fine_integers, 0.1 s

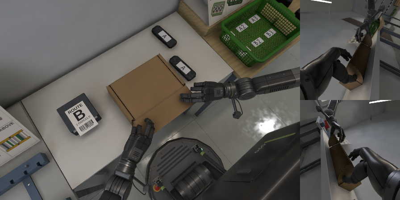R 326 -103 71, 65 50 -57, 5 73 69, 65, tips 15 5 124, 24 87 126, 6 85 125, -9 41 64, -21 39 58. L 331 121 72, 63 -52 -57, -2 73 -69, 59, tips 14 -10 124, 24 -85 126, 6 -82 126, -10 -41 64, -21 -39 58. Base. Camera 212 226 812, 24 -25 -94, -61 -79 5
32627,-10287,7079,3944,23034,8902,6543,1488,532,12404,2374,8688,12555,614,8462,12513,-949,4066,6420,-2095,3905,5830,33134,12066,7212,-3565,23180,-9112,5904,1438,-955,12381,2356,-8472,12553,632,-8247,12552,-1028,-4057,6430,-2121,-3908,5830,0,0,0

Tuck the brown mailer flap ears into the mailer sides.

32650,-10280,7002,3941,23034,8901,6363,1577,629,12405,2371,8587,12558,615,8482,12516,-953,4074,6347,-2152,3906,5757,33151,12016,7135,-3563,23179,-9108,5719,1538,-1055,12481,2352,-8305,12556,636,-8227,12549,-1044,-4066,6438,-2063,-3904,5766,-12,15,-2
